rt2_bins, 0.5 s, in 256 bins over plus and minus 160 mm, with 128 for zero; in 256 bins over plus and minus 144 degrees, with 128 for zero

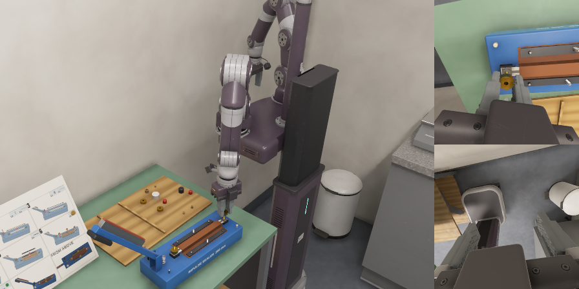R 303 -279 252, 0 0 -100, 0 -100 0, 94. L -80 398 112, 1 0 -100, 33 94 0, 22. Base. Camera -810 1409 1127, 52 -68 -51, -77 -63 5

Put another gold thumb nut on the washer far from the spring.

0 128 128 128 128 128 128 0 128 128 127 128 128 171 207 128 128 128
